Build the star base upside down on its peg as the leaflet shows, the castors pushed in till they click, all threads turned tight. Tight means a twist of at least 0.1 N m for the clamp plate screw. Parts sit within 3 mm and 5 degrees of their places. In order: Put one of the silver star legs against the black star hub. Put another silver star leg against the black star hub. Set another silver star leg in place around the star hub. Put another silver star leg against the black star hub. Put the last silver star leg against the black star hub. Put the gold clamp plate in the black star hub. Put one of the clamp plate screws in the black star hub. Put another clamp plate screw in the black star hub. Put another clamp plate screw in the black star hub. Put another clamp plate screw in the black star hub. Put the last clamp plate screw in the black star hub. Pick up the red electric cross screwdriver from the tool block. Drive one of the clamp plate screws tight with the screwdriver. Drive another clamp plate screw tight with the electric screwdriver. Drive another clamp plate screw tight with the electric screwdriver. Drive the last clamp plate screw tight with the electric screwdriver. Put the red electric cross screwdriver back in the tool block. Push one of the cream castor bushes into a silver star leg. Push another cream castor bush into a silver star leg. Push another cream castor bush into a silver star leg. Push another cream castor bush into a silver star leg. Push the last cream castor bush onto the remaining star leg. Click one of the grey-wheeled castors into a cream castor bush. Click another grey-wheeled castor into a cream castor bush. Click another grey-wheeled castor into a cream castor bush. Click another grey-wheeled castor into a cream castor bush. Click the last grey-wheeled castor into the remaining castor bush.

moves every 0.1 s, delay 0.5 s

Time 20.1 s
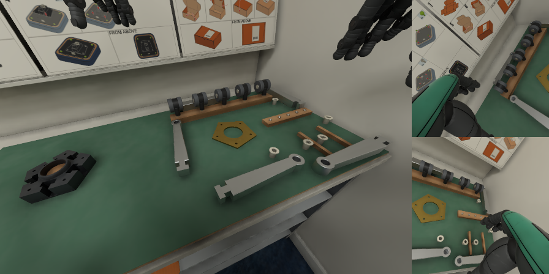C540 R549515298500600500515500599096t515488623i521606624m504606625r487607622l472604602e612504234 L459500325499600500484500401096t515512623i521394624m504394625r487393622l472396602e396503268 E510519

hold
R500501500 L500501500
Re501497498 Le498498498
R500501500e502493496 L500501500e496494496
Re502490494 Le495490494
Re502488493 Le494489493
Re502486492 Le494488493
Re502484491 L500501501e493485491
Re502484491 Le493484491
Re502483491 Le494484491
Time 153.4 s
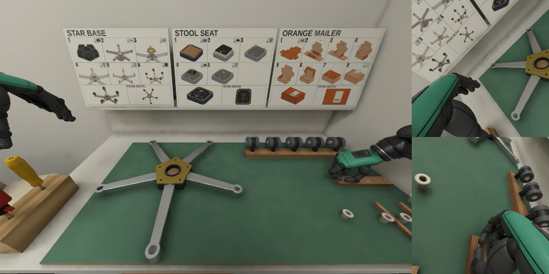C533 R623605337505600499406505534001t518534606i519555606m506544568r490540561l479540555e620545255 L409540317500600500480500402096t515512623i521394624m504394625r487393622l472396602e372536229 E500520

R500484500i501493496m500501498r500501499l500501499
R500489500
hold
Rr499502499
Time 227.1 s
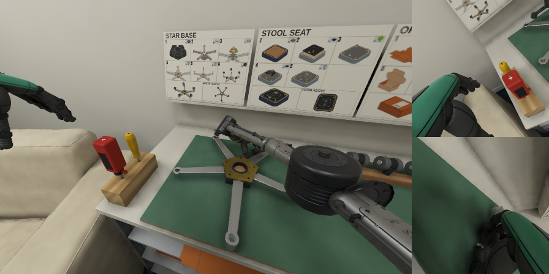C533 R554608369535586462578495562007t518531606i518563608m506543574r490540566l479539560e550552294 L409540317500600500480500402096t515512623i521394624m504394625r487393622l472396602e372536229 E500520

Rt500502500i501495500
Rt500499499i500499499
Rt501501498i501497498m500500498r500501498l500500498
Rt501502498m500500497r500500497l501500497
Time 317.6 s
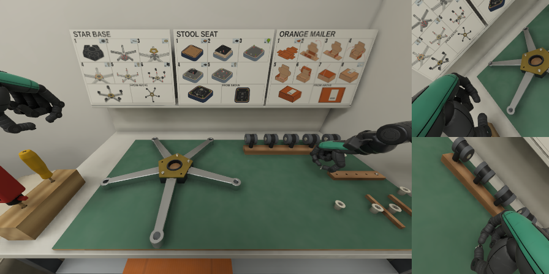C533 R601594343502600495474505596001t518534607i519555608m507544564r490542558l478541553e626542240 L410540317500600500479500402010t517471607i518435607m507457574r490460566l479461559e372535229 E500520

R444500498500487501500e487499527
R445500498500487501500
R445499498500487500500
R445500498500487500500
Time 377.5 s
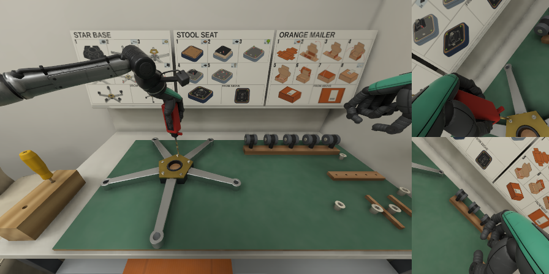C533 R588540320500600500478500598010t517529607i518565607m506544574r490540566l478539560e627536232 L471559363495600501466499406036t515479624i521428625m504428625r488429621l472431609e405521280 E500520

L500505499
L500507500
L499510500
L499510500
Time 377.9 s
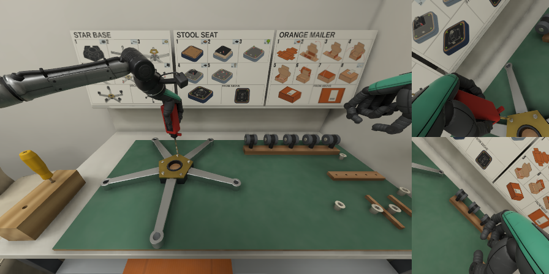C533 R588540320500600500478500598010t517529607i518565607m506544574r490540566l478539560e627536232 L470560363495600501466499406036t515479624i521428625m504428625r488429621l472431609e405522280 E500520

L499510501
hold
L499510501
hold
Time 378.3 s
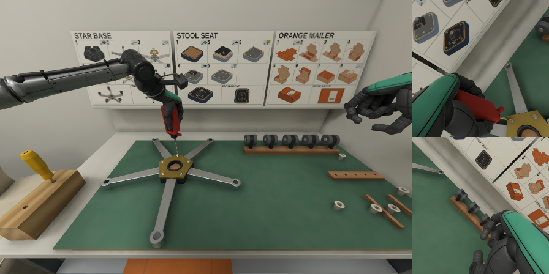C533 R588540320500600500478500598010t517529607i518565607m506544574r490540566l478539560e627536232 L470560364495600502466500406036t515479624i521428625m504428625r488429621l472431609e404522280 E500520

hold
L498510500
hold
L499510501
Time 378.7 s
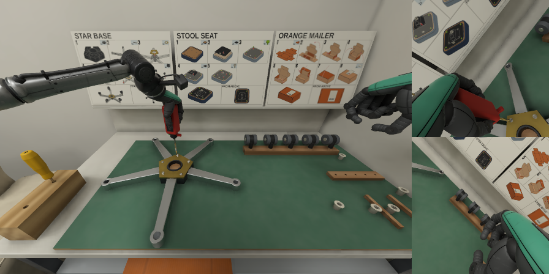C533 R588540320500600500478500598010t517529607i518565607m506544574r490540566l478539560e627536232 L470560364495600502466500406036t516479624i521428625m504428625r488429621l472431609e404523280 E500520

hold
hold
L498510500
hold
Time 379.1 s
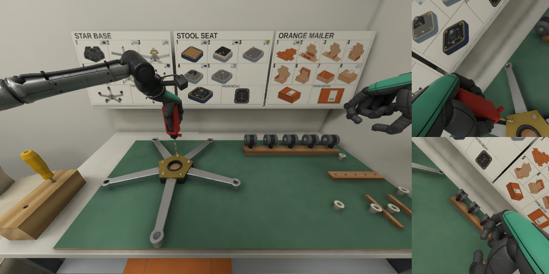C533 R588540320500600500478499598010t517529607i518565607m506544574r490540566l478539560e627536232 L470561364495600502466500406036t517479624i520428625m504429625r488430621l472431609e404523280 E500520

L499510501t500458483i500526491r500507498
hold
hold
hold
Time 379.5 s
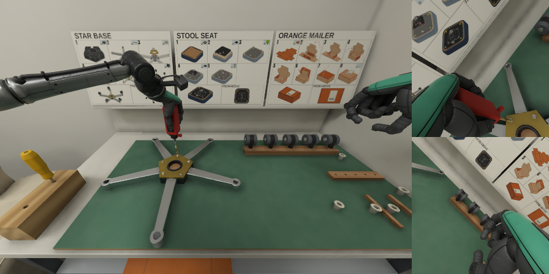C533 R588540320500600500478499598010t517529607i518565607m506544574r490540566l478539560e627536232 L470561364495600502466500406036t518478624i520428625m504429625r488431621l472431609e404523280 E500520

hold
hold
L498509500
hold
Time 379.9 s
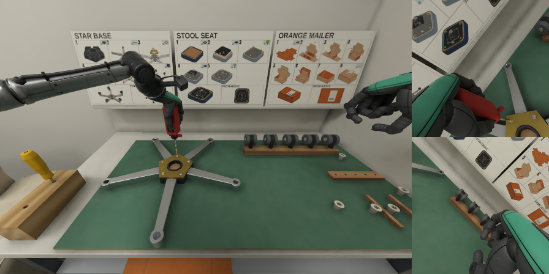C533 R588540320500600500478499598010t517529607i518565607m506544574r490540566l478539560e627536233 L470561364495600502466500406036t518478624i521428625m504429625r488431621l472431609e404523280 E500520

Lt499458483m500510497
hold
hold
L498507500
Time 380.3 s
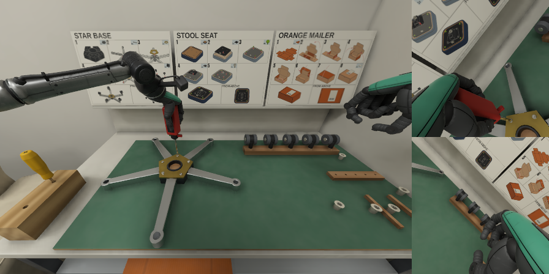C533 R588540320500600500478500598010t517529607i518565607m506544574r490540566l478539560e627536232 L470561363495600502466500406036t518478624i521428625m504429625r488430621l472431609e404523280 E500520

hold
hold
L499503500
hold
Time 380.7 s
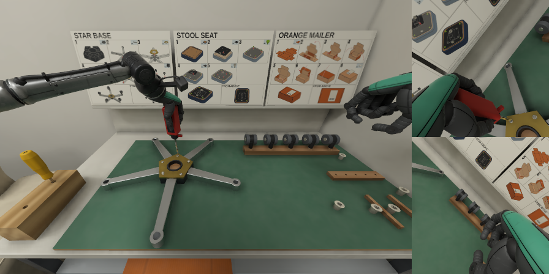C533 R588540320500600500478500598010t517529607i518565607m506544574r490540566l478539560e627536232 L471561364495600502466500406036t517478624i521427625m504428625r488430621l472431609e404523280 E500520

hold
L499503500500501501500
Lt498459483m500511497
hold
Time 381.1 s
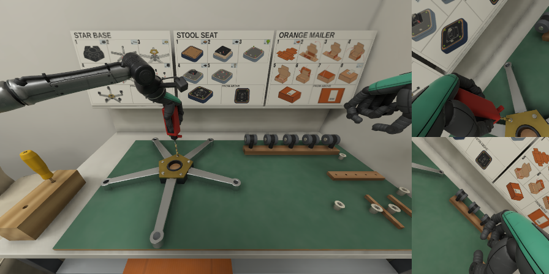C533 R588540320500600500478500598010t517529607i518565607m506544574r490540566l478539560e627536232 L470562363495600501467499406036t517478624i521427625m504428625r488430621l472431609e404523280 E500520

hold
hold
hold
hold
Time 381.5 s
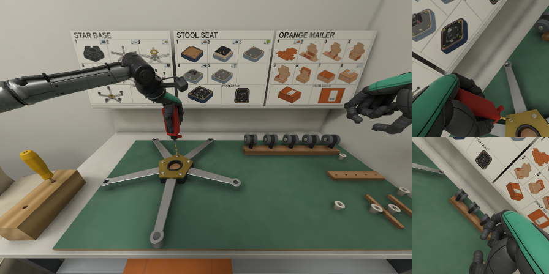C533 R588540320500600500478500598010t517529607i518565607m506544574r490540566l478539560e627536232 L470562363495600501466499406036t517478624i521427625m504428625r488430621l472431609e404523280 E500520

Lt493460483i500529491r501507498
hold
Lt489461484
L501503499500501500500
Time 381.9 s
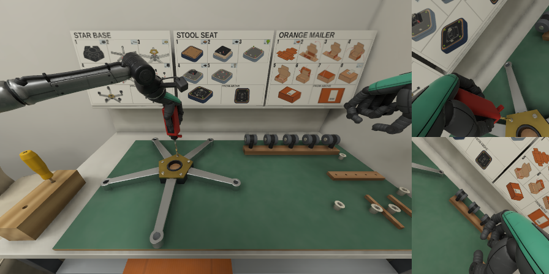C533 R588540320500600500478500598010t517529607i518565607m506544574r490540566l478539560e627536232 L470562364495600501467499406035t519478624i520426625m503429625r488431621l472431609e404523280 E500520

L500500499500497500500t488461483i502531490r500506498
L500499499500493501500
L500498499500490501500
L500497500500489500500t489460483i500529491e504493501
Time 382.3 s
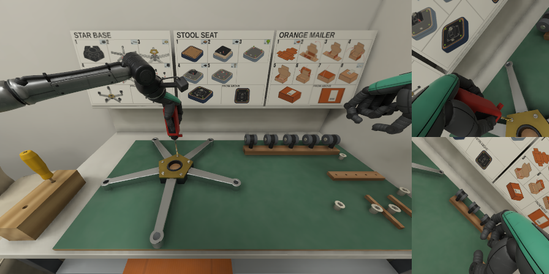C533 R588540320500600500478500598010t517529607i518565607m506544574r490540566l478539560e627536232 L470562364495600501468499405034t523476624i519425625m503429625r488434620l472431609e404523280 E500520

L499497500500490500500
L499496500500491500500t494458483i499526492m501511496r501508498
L499495499500491501500
L500495499500493501500
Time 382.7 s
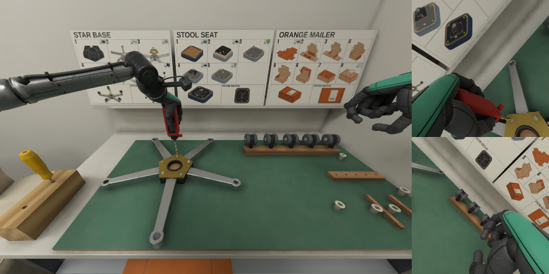C533 R588540320500600500478500598010t517529607i518565607m506544574r490540566l478539560e627536232 L470562363494600500476499403035t519478624i521426625m503429625r487432620l472431609e405522280 E500520

L500494499500496500500
L500494499500499500500t500457482i499523492r501510497
hold
hold
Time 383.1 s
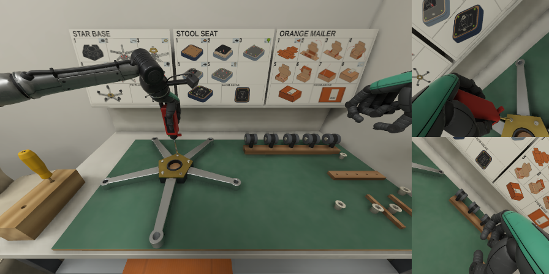C533 R588540320500600500478500598010t517529607i518565607m506544574r490540566l478539560e627536232 L470561363495600499492499400036t513479624i521428625m504428625r488429621l472431609e407520280 E500520

L500496498500498501500t502457483r500510497
L500497498500496501500
L500497499500495500500
L500500499499496500500t504457483i499522493
L500500500
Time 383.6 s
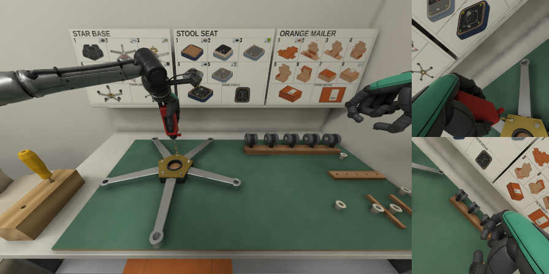C533 R588540320500600500478500598010t517529607i518565607m506544574r490540566l478539560e627536231 L470561363495600499498499400036t511480624i521429625m504428625r488429621l472431609e409519281 E500520

L500498500500499501500
L500497499t505457483r500510497
hold
Lt506457483m500511496
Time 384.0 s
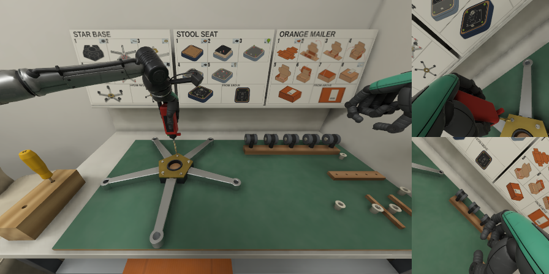C533 R588540320500600500478500598010t517529607i518565607m506544574r490540566l478539560e627536232 L470560364495600499503500400036t510480624i521430625m504428625r488428621l472431609e409519281 E500520

hold
L500497498
L498491490500504500500t506456482r501509497
L495484481500509500500e484494488
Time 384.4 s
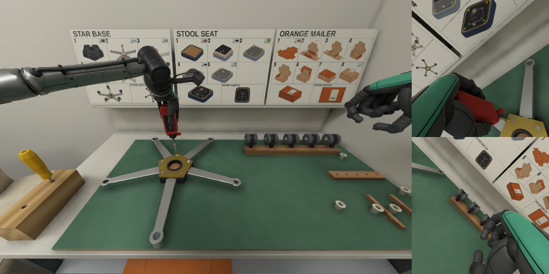C533 R588540320500600500478500598010t517529607i518565607m506544574r490540566l478539560e627536232 L470560363494600499505499400036t510480624i521430625m504428625r488428621l472431609e410518281 E500520

L492486470500513501500e476495482
L490492462500516502500e468502477
L490498459500518502500t507456482e467506475
L490500462500517501500e472506476
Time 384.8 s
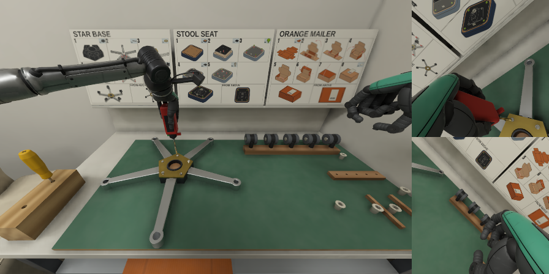C533 R588540320500600500478500598010t517529607i518565607m506544574r490540566l478539560e627536232 L470560363494600499505499400036t512480624i521429625m504429625r488429621l472431609e410518281 E500520

L492504469499514501500
L495506478499510501500
L498504488
hold
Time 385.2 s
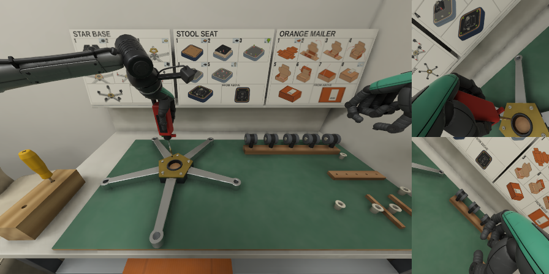C533 R588540320499600500478500598010t517529607i518565607m506544574r490540566l478539560e627536232 L467556352492600500487499401036t512480624i521429625m504429625r488429621l472431609e400517274 E500520

hold
hold
L500499500
hold
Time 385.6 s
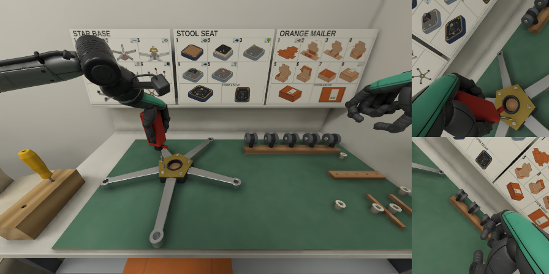C533 R588539320500600500478500598010t517529607i518565607m506544574r490540566l478539560e627536232 L464557338491600502467499406036t514480624i521429625m504429625r488429621l472431609e390520265 E500520

L500499500
hold
L500499500
Lt507456482i499523492r500508498
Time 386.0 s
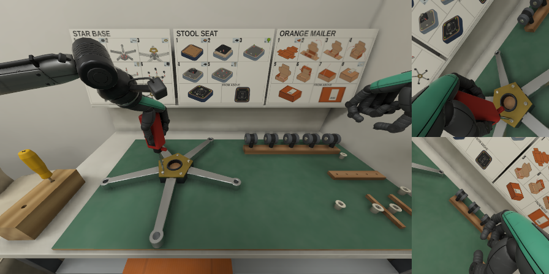C533 R588539320500600500478500598010t517529607i518565607m506544574r490540566l478539560e627536232 L463558337491600502466499406036t514480624i521429625m504429625r488429621l472431609e389521265 E500520

hold
L499499500
L497500500
L495502501
L496501500t503457482i500525492r500508498
hold
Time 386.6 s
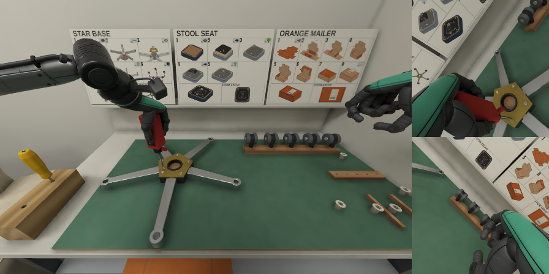C533 R588539320500600500478500598010t517529607i518565607m506544574r490540566l478539560e627536232 L463558337491600502466499406036t515479624i521429625m504429625r488430621l472431609e389521265 E500520

hold
hold
hold
L499500500
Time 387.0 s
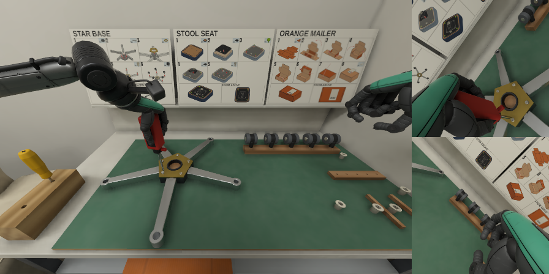C533 R588539320500600500478500598010t517529607i518565607m506544574r490540566l478539560e627536232 L462559338491600502466499406036t517479624i520428625m503429625r488430621l472431609e389521264 E500520

L498502500
L498504499
L499504499
L500506499t502457482r501508497
L500508500
L500509500
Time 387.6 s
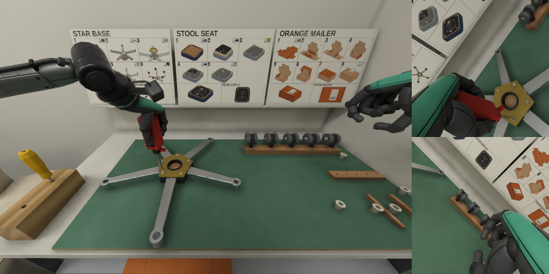C533 R588539320500600500478500598010t517529607i518565607m506544574r490540566l478539560e627536232 L461559338491600502466499406036t517479624i520428625m503429625r487431621l472431609e388522264 E500520

hold
L499509500
hold
Lt501457482
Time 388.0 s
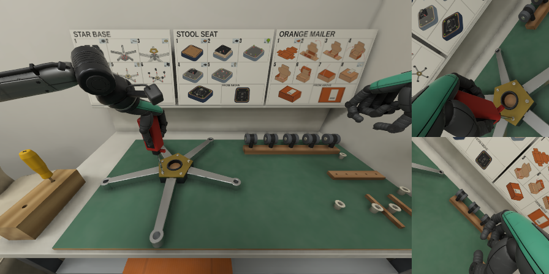C533 R588539320500600500478500598010t517529607i518565607m506544574r490540566l478539560e627536232 L461560338491600502467499406036t517479624i520428625m503429625r487431621l472431609e388522264 E500520

L499509501
hold
L499509500
hold
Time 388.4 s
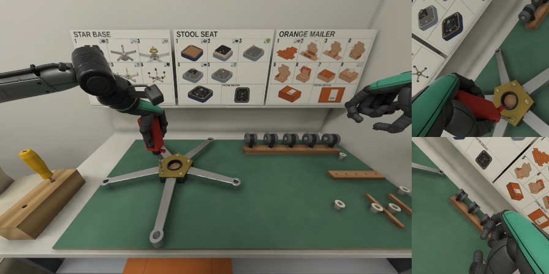C533 R588540320500600500478500598010t517529607i518565607m506544574r490540566l478539560e627536232 L461560338492600503467500406036t517479624i520428625m503429625r488431620l472431609e388523264 E500520

L499509500500501501500
hold
hold
hold
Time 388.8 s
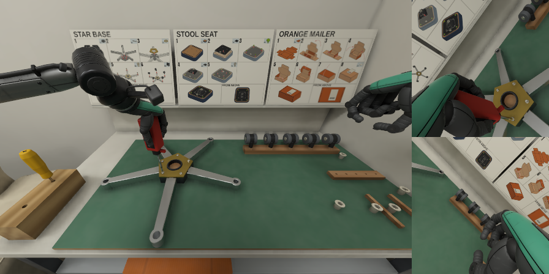C533 R588540320500600500478500598010t517529607i518565607m506544574r490540566l478539560e627536232 L461560338492600502467499406036t516479624i520428625m503429625r488431620l472431609e388523264 E500520

L498509501
Lt500458482
L499509500
hold
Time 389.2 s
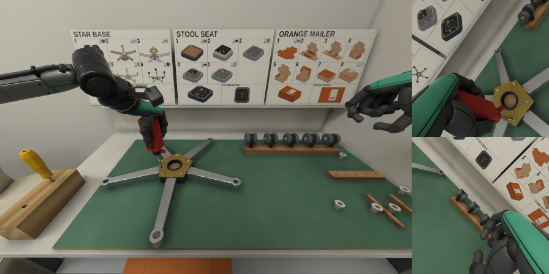C533 R588539320500600500478500598010t517529607i518565607m506544574r490540566l478539560e627536232 L461561338491600503466500406036t516479624i520428625m503429625r488431620l472431609e388523264 E500520

hold
hold
hold
hold
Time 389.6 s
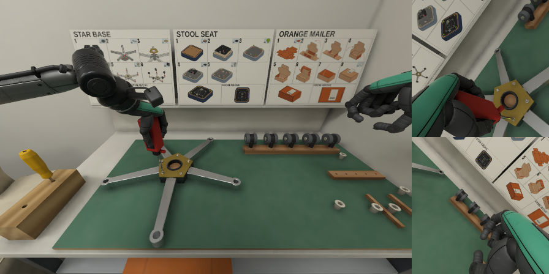C533 R588539320500600500478500598010t517529607i518565607m506544574r490540566l478539560e627536232 L461561338491600503466500406036t516479624i520428625m503429625r488430620l472431609e388523264 E500520

hold
hold
hold
L498506500
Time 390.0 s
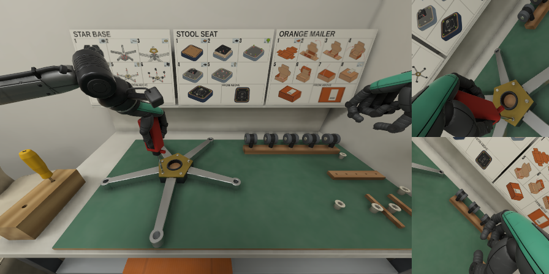C533 R588539320500600500478500598010t517529607i518565607m506544574r490540566l478539560e627536232 L461561338491600503466500406036t515479624i520428625m503429625r488430620l472431609e388523264 E500520

hold
L499505500
hold
hold
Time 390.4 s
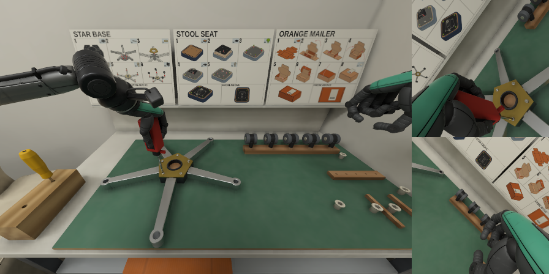C533 R588539320500600500478500598010t517529607i518565607m506544574r490540566l478539560e627536232 L461561338491600503466500406036t515479624i520428625m503429625r488430620l472431609e388523264 E500520

hold
hold
hold
hold
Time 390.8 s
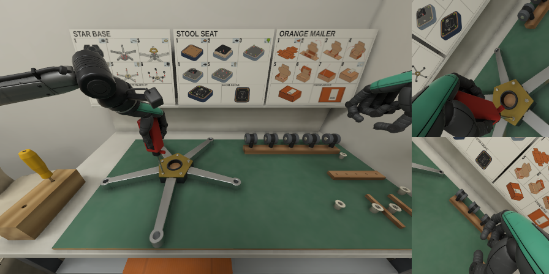C533 R588539320500600500478500598010t517529607i518565607m506544574r490540566l478539560e627536232 L461561338491600503466500406036t515479624i520428625m503429625r488430620l472431609e388523264 E500520

Lt497459483i500527492m501511496
hold
Lt491461485i502530491
Lt488462485i502532490m502512496
